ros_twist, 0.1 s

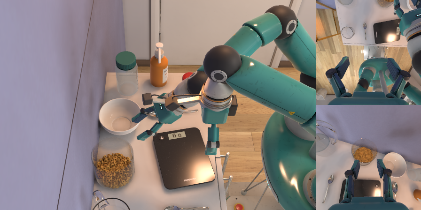R 648 34 216, 70 8 -71, 28 -94 17, 47. L 479 163 369, 0 0 -100, 0 -100 0, 96. Camera 609 687 1114, -1 -64 -77, -100 0 1

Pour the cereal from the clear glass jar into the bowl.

right_twist: {linear: {x: 0.087, y: 0.114, z: -0.069}, angular: {x: 0.30, y: -0.37, z: 0.51}}
right_gripper: {position: 0.038}
left_twist: {linear: {x: 0.000, y: 0.000, z: 0.000}, angular: {x: 0.00, y: 0.00, z: 0.00}}
left_gripper: {position: 0.096}
